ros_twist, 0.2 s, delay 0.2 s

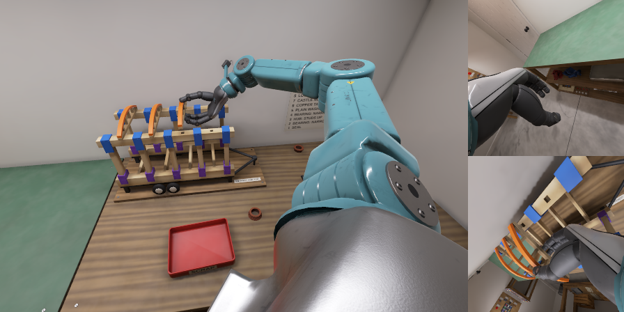R 522 -520 274, 76 65 0, 0 0 -100, 36, tips 15 20 124, 22 71 125, 4 71 126. L 469 380 242, 0 0 -100, -100 0 0, 50, tips 15 -14 124, 22 -80 125, 4 -79 126. Base. Head -60 39. Camera 92 -74 571, 38 -67 -63, -87 -50 0

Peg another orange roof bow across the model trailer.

right_twist: {linear: {x: -0.001, y: 0.003, z: -0.016}, angular: {x: -0.07, y: -0.01, z: 0.04}}
right_gripper: {position: 0.021}
right_thumb: {thumb_x: 0.000, thumb_y: 0.000, thumb_z: 0.000}
right_index: {index_x: 0.000, index_y: 0.000, index_z: 0.000}
right_middle: {middle_x: 0.000, middle_y: 0.000, middle_z: 0.000}
left_twist: {linear: {x: 0.000, y: 0.000, z: 0.000}, angular: {x: 0.00, y: 0.00, z: 0.00}}
left_gripper: {position: 0.050}
left_thumb: {thumb_x: 0.000, thumb_y: 0.000, thumb_z: 0.000}
left_index: {index_x: 0.000, index_y: 0.000, index_z: 0.000}
left_middle: {middle_x: 0.000, middle_y: 0.000, middle_z: 0.000}
cmd_vel: {linear: {x: 0.000, y: 0.000}, angular: {z: 0.00}}
head: {pan: 0.00, tilt: 0.00}
